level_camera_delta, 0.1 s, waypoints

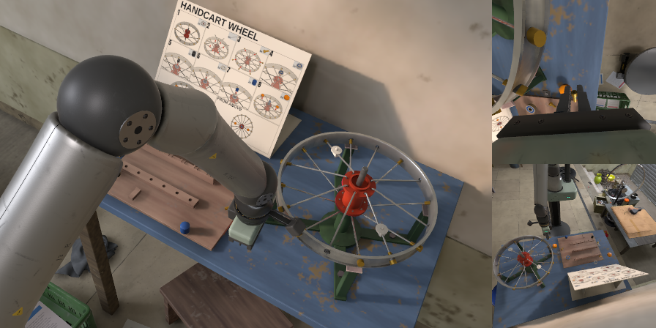R 84 841 545, 7 98 16, -42 18 -89, 11. Camera 916, 6 75 66, 100 -9 0

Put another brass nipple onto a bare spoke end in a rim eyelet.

R538488457516567508489
